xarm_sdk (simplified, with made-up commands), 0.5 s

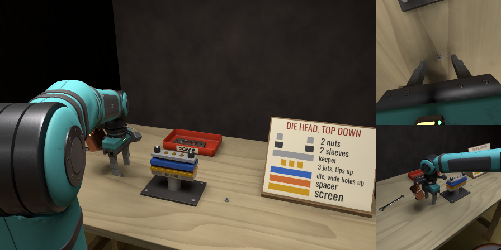R 569 -21 40, 1 -1 -100, -91 42 -2, 60. Base. Camera -254 -149 519, 92 -11 -38, -12 -99 0
arm.set_servo_cartesian([569.0, -21.0, 40.0, -179.1, -0.5, -115.1])
arm.set_gripper_position(466)
base.move(0.0, 0.0, 0.0)

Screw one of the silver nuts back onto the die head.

arm.set_servo_cartesian([568.9, -20.4, 14.8, -179.1, -0.5, -115.1])
arm.set_gripper_position(204)
base.move(0.2, 0.1, 0.0)
